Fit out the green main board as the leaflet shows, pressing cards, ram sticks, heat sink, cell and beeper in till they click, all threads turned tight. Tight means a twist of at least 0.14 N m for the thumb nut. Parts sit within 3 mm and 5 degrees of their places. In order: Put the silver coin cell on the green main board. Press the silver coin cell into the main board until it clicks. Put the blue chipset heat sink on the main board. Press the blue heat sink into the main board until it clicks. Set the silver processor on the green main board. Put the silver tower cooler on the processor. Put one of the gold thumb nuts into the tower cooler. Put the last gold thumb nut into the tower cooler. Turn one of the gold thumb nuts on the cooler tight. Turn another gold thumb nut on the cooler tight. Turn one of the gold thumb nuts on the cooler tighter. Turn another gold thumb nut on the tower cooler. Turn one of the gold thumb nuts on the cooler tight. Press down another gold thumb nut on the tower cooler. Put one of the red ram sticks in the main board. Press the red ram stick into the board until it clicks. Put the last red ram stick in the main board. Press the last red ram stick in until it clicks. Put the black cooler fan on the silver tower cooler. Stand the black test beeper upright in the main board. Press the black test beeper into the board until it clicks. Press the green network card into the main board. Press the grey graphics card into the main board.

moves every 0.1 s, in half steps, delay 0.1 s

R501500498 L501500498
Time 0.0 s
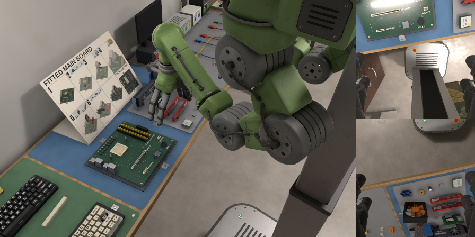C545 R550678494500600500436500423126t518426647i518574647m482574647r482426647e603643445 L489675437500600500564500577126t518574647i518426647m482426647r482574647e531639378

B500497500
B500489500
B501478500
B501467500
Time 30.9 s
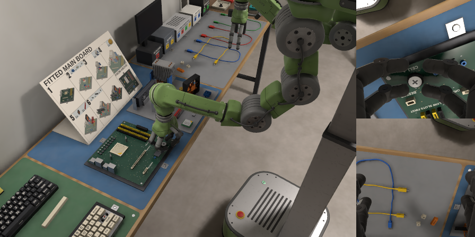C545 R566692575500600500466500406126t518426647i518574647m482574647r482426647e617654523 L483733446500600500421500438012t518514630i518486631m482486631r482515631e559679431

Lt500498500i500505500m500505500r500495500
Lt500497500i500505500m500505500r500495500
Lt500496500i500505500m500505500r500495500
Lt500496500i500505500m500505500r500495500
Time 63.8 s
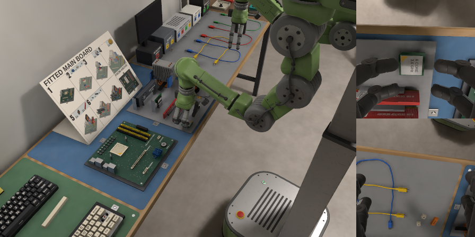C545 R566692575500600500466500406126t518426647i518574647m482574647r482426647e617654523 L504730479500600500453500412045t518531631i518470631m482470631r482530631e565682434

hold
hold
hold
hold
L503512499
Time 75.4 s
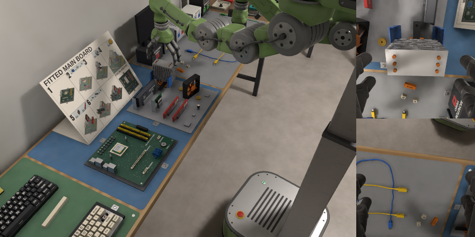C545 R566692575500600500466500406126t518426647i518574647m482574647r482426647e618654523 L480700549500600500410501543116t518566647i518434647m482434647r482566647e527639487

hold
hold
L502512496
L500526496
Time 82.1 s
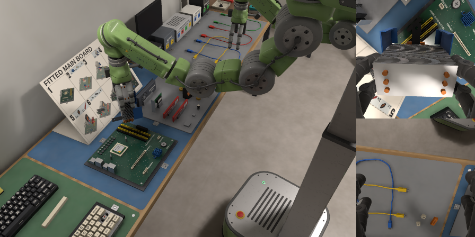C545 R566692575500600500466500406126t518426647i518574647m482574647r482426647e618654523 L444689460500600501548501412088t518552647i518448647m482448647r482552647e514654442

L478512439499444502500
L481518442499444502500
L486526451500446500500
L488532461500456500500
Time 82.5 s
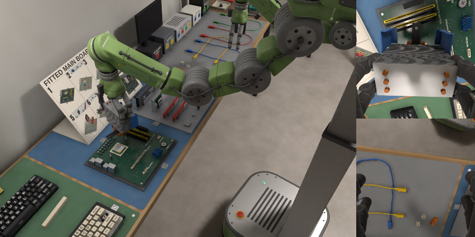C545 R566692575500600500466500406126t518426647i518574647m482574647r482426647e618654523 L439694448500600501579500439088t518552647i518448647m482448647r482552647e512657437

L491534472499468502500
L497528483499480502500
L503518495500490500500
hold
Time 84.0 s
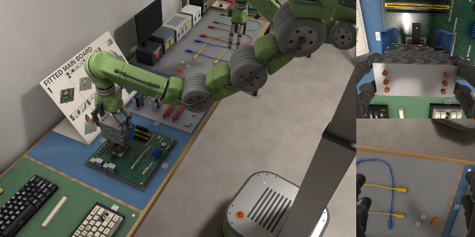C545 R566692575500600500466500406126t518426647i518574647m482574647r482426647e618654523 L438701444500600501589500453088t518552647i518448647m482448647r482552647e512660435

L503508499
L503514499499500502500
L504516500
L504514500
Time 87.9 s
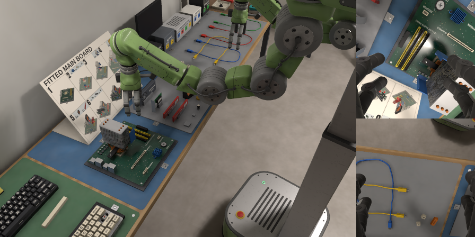C545 R566692575500600500466500406126t518426647i518574647m482574647r482426647e618654523 L458694467500600500486500401078t518547647i518454647m482453647r482547647e526659443

L532506544501564498500t500484498i500523497m500523497r500477497
L532508544501564498500t500498500i500501500m500501500r500499500
L531508546500562500500t500495500i500509498m500509498r500491498
L531508546500562500500t500505499i500490499m500491499r500509499
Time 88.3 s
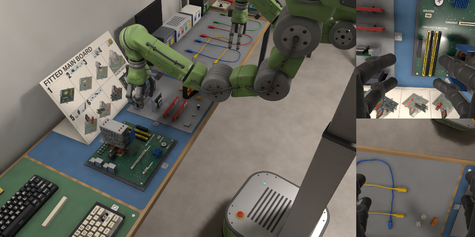C545 R566692575500600500466500406126t518426647i518574647m482574647r482426647e618654523 L464696477500600500442500418060t518540646i518464646m482464646r482536646e530659446

L531508546500562500500t500500496i500496496m500496496r500504496
L530510548500564500500t500497499i500502499m500502499r500498499
L530512548500564500500t500500497i500499497m500499497r500501497
L530512548500562500500t500497499i500504499m500504499r500496499
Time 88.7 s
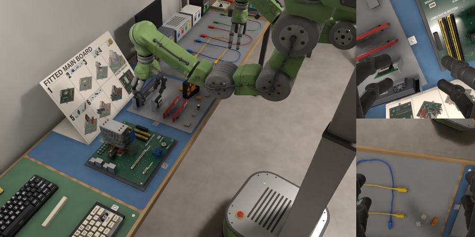C545 R566692575500600500466500406126t518426647i518574647m482574647r482426647e618654523 L469698486500600499414500449060t518539644i518463644m482463644r482537644e534659450

L529510547503562499500t500488497i500516497m500516497r500484497
L529512547503562499500t500498496i500501495m500500495r500500495
L528512549500562500500t500495498i500507498m500506498r500494498
L528512549500562500500t500487496i500519493m500519493r500481493
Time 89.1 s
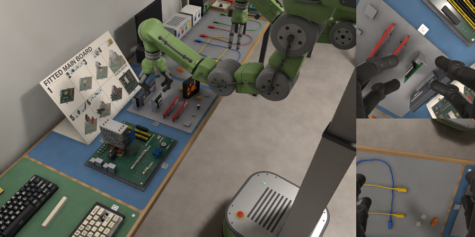C545 R566692575500600500466500406126t518426647i518574647m482574647r482426647e618654523 L475701496501600499400501494049t518534640i518469639m482468639r482532639e536659454

L526512548502562501500t500503498i500497495m500497495r500503495
L526514548502564501500t500506496i500493494m500493494r500507494
L524514547502564501500t500504494i500492494m500492494r500508494
L524514547500562500500t500499493i500496495m500496495r500504495
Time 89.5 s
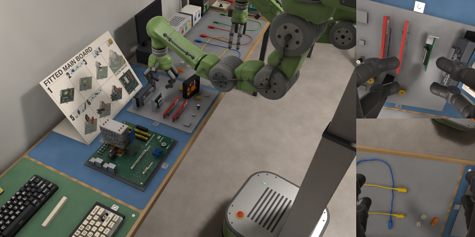C545 R566692575500600500466500406126t518426647i518574647m482574647r482426647e618654523 L481705508500600500411500546046t518532635i518470632m482470632r482530632e538658458

L524516547500562500500t500500498i500498497m500499497r500501497
L522516546502564501500t500500497i500500499m500500499r500499499
L521514545502564501500t500499501i500505499m500505499r500495499
L521514543502562501500t500489497i500519493m500519493r500481493
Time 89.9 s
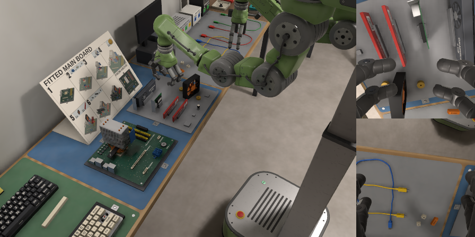C545 R566692575500600500466500406126t518426647i518574647m482574647r482426647e618654523 L485708517500600499438501578045t518531632i518470630m482470630r482529630e539657463

L519514544503562499500t500496499i500504500m500504500r500496500
L517516544501562498500t500497499i500500502m500500502
L515516543500562500500t500499499i500500502m500500502r500500502
L517518544502564501500t500493497i500510497m500510497r500490497
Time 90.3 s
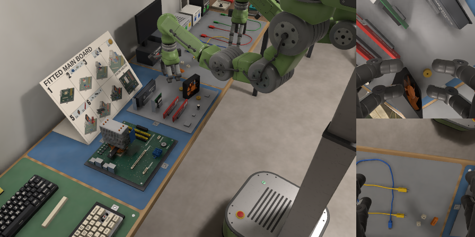C545 R566692575500600500466500406126t518426647i518574647m482574647r482426647e618654523 L489712527501600499479501598033t518526631i518477630m482477630r482523630e538654469

L514520544502562501500t500497500i500501501m500501501r500499501
L515528543502556501500
L517538539502548501500
L519552525502534501500
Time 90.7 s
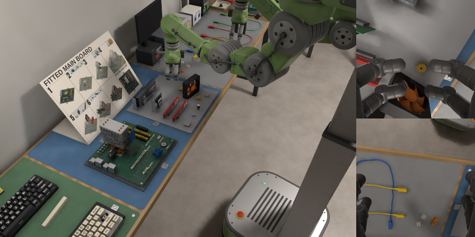C545 R566692575500600500466500406126t518426647i518574647m482574647r482426647e618654523 L492719537500600499522501598028t518523631i518479631m482479631r482521630e538652476

L519560511502520501500m500499500
L517552501503508499500i500499500
L513536495
L507516495502500501500
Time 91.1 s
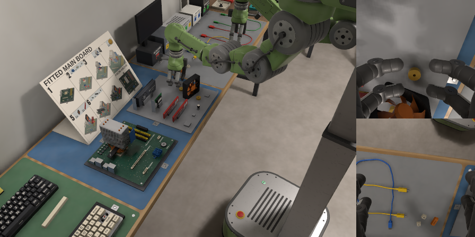C545 R566692575500600500466500406126t518426647i518574647m482574647r482426647e618654523 L495729539501600500531500595029t518523631i518478631m482478631r482522631e539655476

hold
L501498498
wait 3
L500498496
L498500495
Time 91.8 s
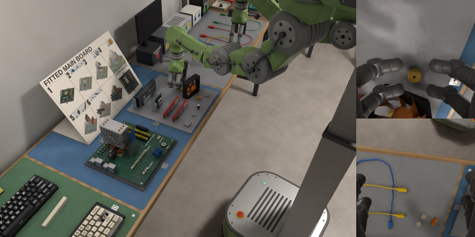C545 R566692575500600500466500406126t518426647i518574647m482574647r482426647e618654523 L495730538500600500531500595029t518523631i518477631m482478631r482522631e539656476

hold
hold
hold
L501510498
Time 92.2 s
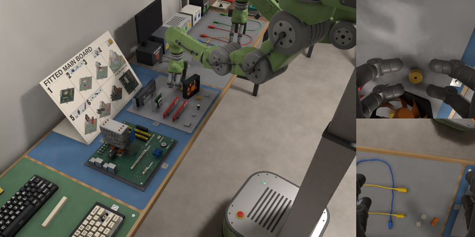C545 R566692575500600500466500406126t518426647i518574647m482574647r482426647e618654523 L495731538500600500531500595029t518523631i518477631m482478631r482522631e539656476

L503522499
L503526499
L501524498
L502514496502500501500
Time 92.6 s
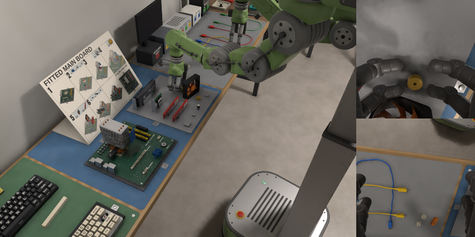C545 R566692575500600500466500406126t518426647i518574647m482574647r482426647e618654523 L495736538501600499531500595029t518523631i518477631m482478631r482522631e539657477

hold
hold
Lt500497500i500503500m500503500r500497500
Lt500495500i500505500m500505500r500495500
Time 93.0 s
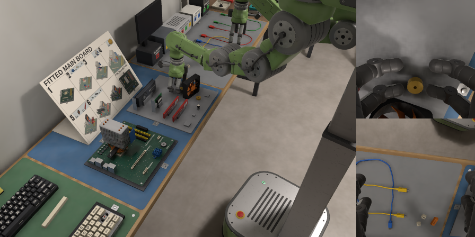C545 R566692575500600500466500406126t518426647i518574647m482574647r482426647e618654523 L495736538500600500531500595027t518521631i518479631m482479631r482521631e539657476

Lt500495500i500505500m500505500r500495500
Lt500496500i500505500m500505500r500495500
Li500505500m500505500r500495500
Lt500498500i500505500m500505500r500495500
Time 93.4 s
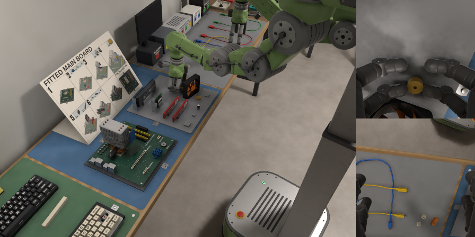C545 R566692575500600500466500406126t518426647i518574647m482574647r482426647e618654523 L495736538500600500531500595017t518517631i518484631m482483631r482516631e539657476

Lt500497500i500505500m500500499r500500499
Lt500496500i500505500m500500499r500500499
Lt500496500i500505500
Lt500496500i500505500
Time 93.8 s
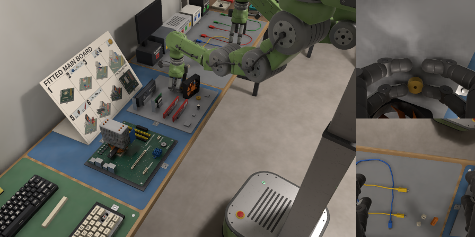C545 R566692575500600500466500406126t518426647i518574647m482574647r482426647e618654523 L495736538500600500531500595007t518513631i518489631m482483631r482516630e539657476

Lt500496500i500506500
L501498498t500496500
Lt500496500
Lt500496500
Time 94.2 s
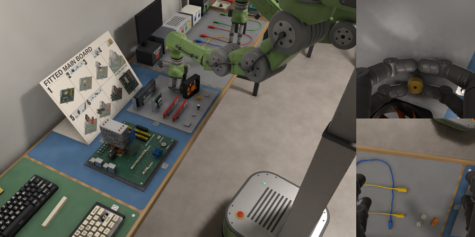C545 R566692575500600500466500406126t518426647i518574647m482574647r482426647e618654523 L495736538500600500531500595000t518508631i518494631m482483631r482516630e539657476

Lt500496499i500502499
Lt500500498i500503498m500502499r500498499
Lt500500498i500505497m500504498r500497499
Lt500499498r500496499
hold
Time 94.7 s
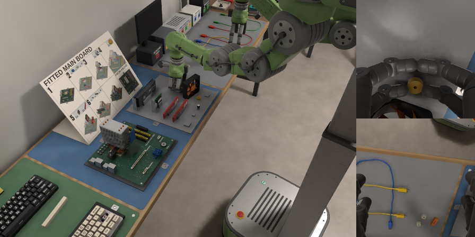C545 R566692575500600500466500406126t518426647i518574647m482574647r482426647e618654523 L495736538500600500531500595000t518508630i518495631m482484630r482516630e539657476

Li500504498
hold
hold
hold
hold
hold
Lt500499499i500503498
hold
hold
hold
hold
hold
hold
hold
hold
hold
hold
hold
Li500502498
hold
Lt500499499
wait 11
L501494498
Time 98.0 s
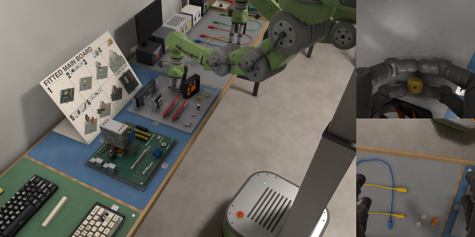C545 R566692575500600500466500406126t518426647i518574647m482574647r482426647e618654523 L495736538500600500531500595000t518509630i518496630m482484630r482516631e539657476

L501488498
L501476498
L502468496
L502468496
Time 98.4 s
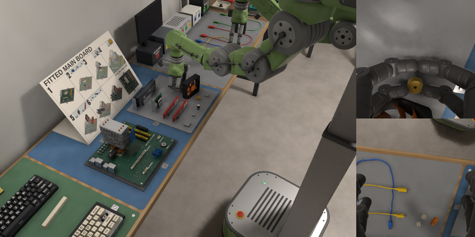C545 R566692575500600500466500406126t518426647i518574647m482574647r482426647e618654523 L495733538500600500531500595000t518509630i518496630m482484630r482516631e540657476

L501474498
L501486498
L501494498
hold
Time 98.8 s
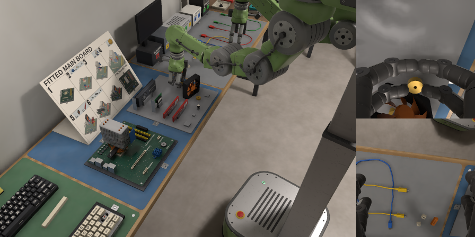C545 R566692575500600500466500406126t518426647i518574647m482574647r482426647e618654523 L495729538500600500531500595000t518509630i518496630m482484630r482516631e540656475

hold
hold
hold
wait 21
L496492489500498500500i500503499
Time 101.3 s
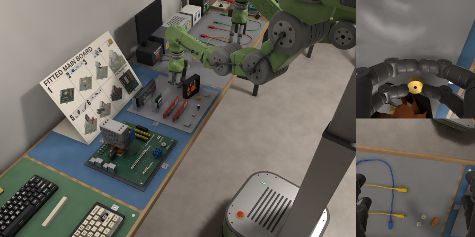C545 R566692575500600500466500406126t518426647i518574647m482574647r482426647e618654523 L495729538500600500531500595000t518509630i518496630m482484630r482516631e540656475

L489486477500496500500
L477476456500490500500
L466466437500482500500
L457456422500476500500
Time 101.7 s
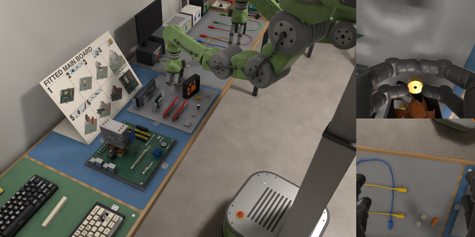C545 R566692575500600500466500406126t518426647i518574647m482574647r482426647e618654523 L490724530500600500524500597000t518509630i518496630m482484630r482516631e539658470

L452452415500472500500
L449450411500470500500
L448452409498470499500
L448454409498472499500
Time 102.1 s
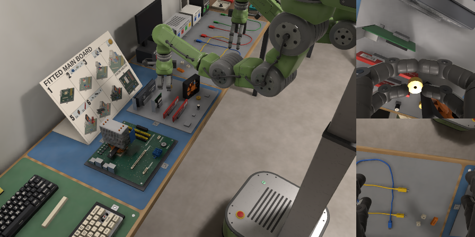C545 R566692575500600500466500406126t518426647i518574647m482574647r482426647e618654523 L479714512500600501502499600000t518509630i518496630m482484630r482516631e537658460

L448454409498472499500
L446454408497472501500
L446456408499472502500
L447458406500472500500
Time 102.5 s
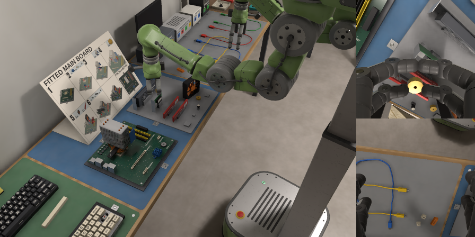C545 R566692575500600500466500406126t518426647i518574647m482574647r482426647e618654523 L468704492499600501482499598000t518509630i518496630m482484630r482516631e534655452

L447460406498474499500
L445460407498474499500
L446462408499472502500i500502499
L447466406499472502500
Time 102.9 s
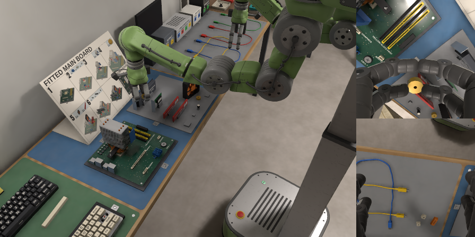C545 R566692575500600500466500406126t518426647i518574647m482574647r482426647e618654523 L454696470499600501460498591000t518509630i518496630m482484630r482516631e527650445

L446470403497472501500
L445474405500472500500
L445480405500470500500
L446488403499470502500
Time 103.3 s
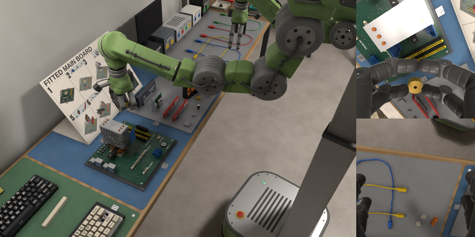C545 R566692575500600500466500406126t518426647i518574647m482574647r482426647e618654523 L442691449499600501441499580000t518509630i518496630m482484630r482516631e518645438

L446498403499468502500
L448516409499468502500
L453534418499466502500
L463558434499470502500
